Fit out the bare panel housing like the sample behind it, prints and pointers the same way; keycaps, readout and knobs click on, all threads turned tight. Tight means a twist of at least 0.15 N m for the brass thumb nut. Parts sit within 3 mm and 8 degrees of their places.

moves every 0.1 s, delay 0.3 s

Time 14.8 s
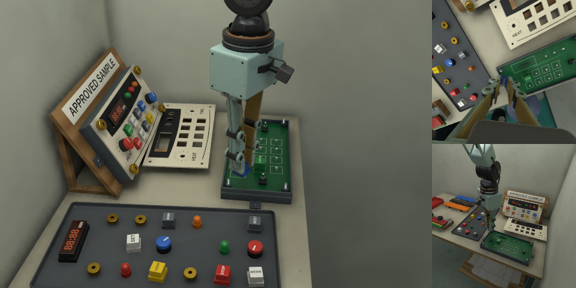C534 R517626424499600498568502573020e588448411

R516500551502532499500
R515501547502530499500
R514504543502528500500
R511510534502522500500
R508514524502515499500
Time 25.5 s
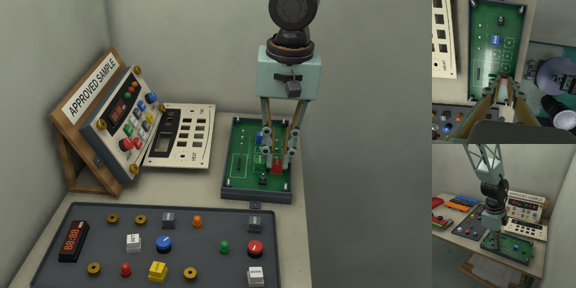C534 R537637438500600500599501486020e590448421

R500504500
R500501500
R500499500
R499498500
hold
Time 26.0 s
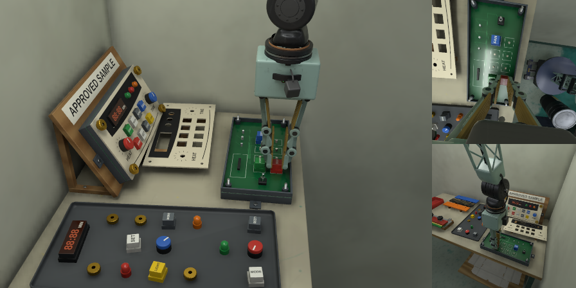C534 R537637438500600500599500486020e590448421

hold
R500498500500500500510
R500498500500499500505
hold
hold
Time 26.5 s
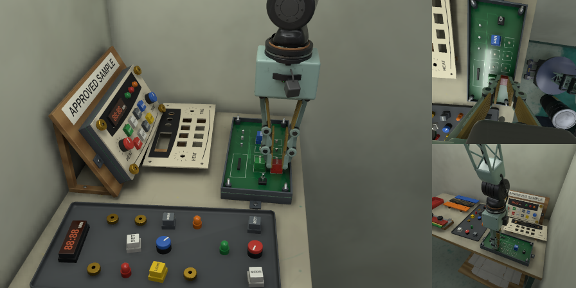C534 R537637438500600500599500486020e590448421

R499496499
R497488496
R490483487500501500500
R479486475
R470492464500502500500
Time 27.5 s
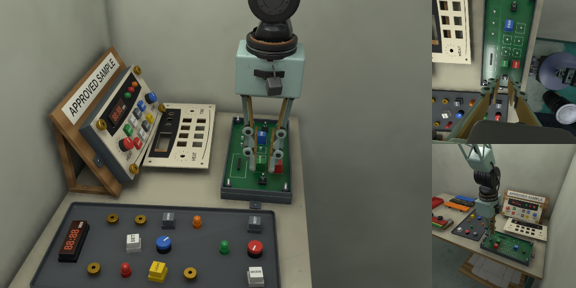C534 R525629424500600501599500484026e589447410

R461501453498502501500
R461501453498502502500
R461501453498502502500
R461501453499502502500
R463501456499502502500
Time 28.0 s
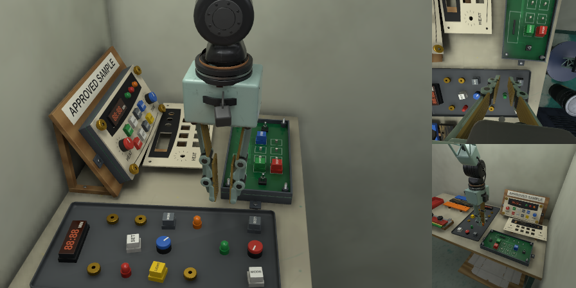C534 R504629399502600501598499481026e578454395

R466501458499502502500
R471504465
R477509474498501502500
R485512484
R493511493
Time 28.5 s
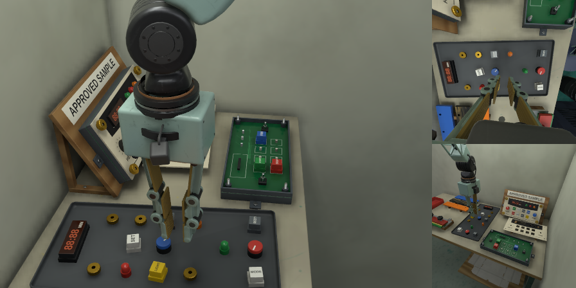C534 R484630376501600501597499477026e569464381

R498508498
R500504500499500501500
hold
hold
R500506500500500500508
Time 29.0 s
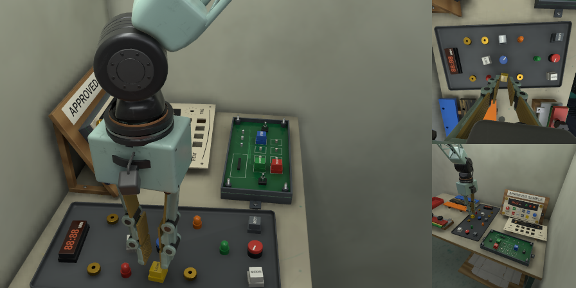C534 R477634368500600500597500476026e564471377

R500513500
R500516500
R500512500
R500507500
hold
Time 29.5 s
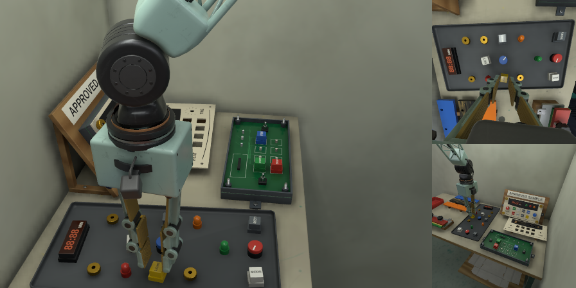C534 R477637368500600500597500476034e563472377

R500501500
hold
hold
R500491500
R500484500
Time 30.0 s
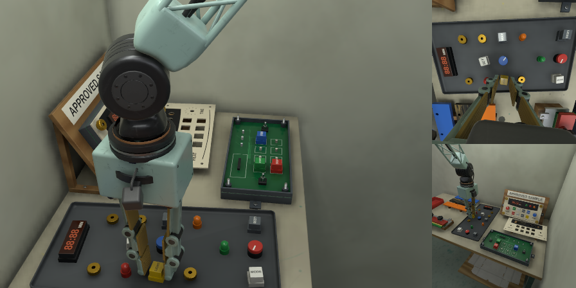C534 R477641368500600500597500476034e561474377

R500483500
R500489500
hold
R500498500
hold
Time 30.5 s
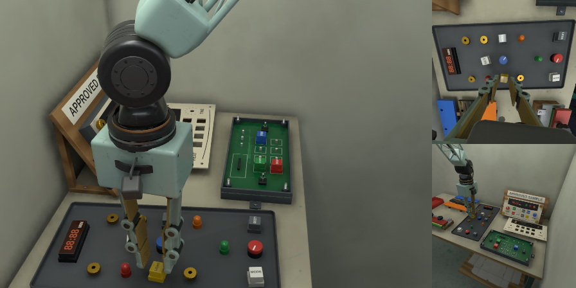C534 R477636368500600500597500476034e563471377

hold
R501506500
R501513500
R500515500
R500511500
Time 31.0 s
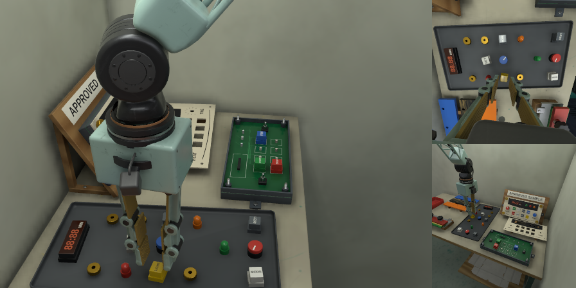C534 R477635368500600500597500476034e564471377

R500507500
R500504500
hold
hold
R500492500
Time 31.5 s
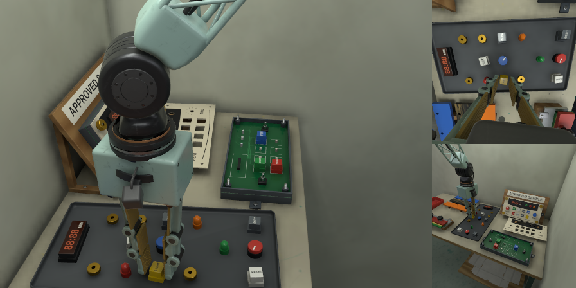C534 R477640368500600500597500476034e561474377

R500484500
R500483500
R500489500
R500496500
hold
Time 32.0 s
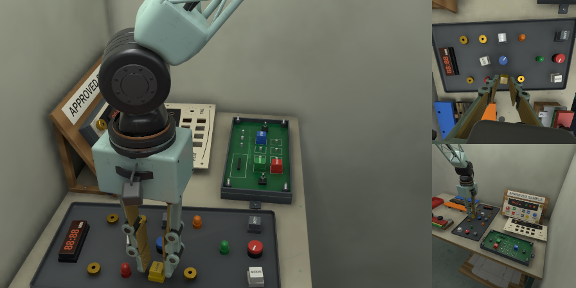C534 R477637368500600500597500476034e563472377

R500500500
hold
R500498500
R500492500
R500484500
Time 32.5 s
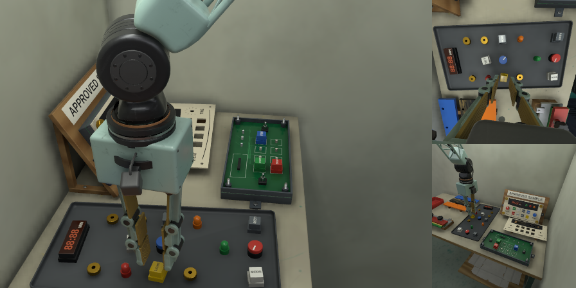C534 R477635368500600500597500476034e564471377

R500474500
R500469500
R500470500
R500475500
R500484500
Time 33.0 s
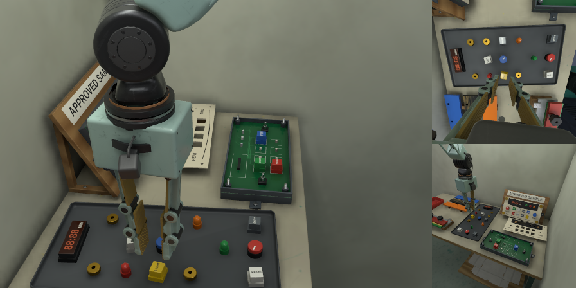C534 R477626368500600500597500476034e567467377

R500490500
hold
hold
hold
R500500500
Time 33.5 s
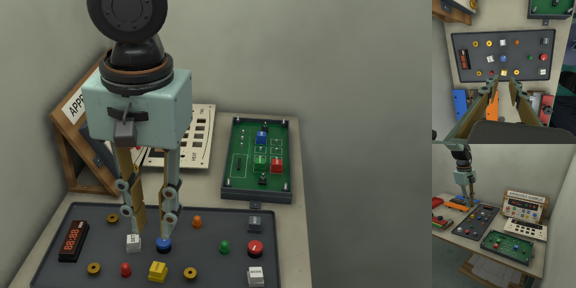C534 R477616368500600500597500476034e572462378

R500501500
R500507500
R500516500
R499526500
R499532500
R500531500
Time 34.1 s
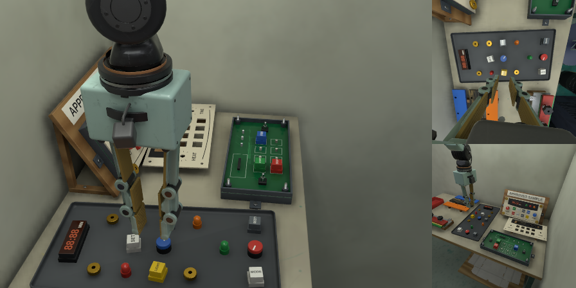C534 R477617368500600500597500476034e571462378

R500524500
R500516500
R500511500
hold
hold
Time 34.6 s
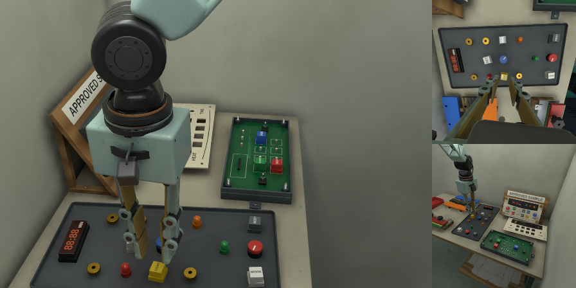C534 R477632368501600500597499476034e565470377

R500500500
hold
R500501500
R500507500
R500513500
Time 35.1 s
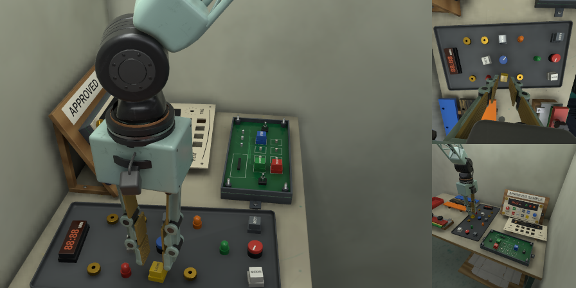C534 R477635368500600500597500476034e564471377

R500515500500499500500
R500511500
R500507500
R500504500
hold
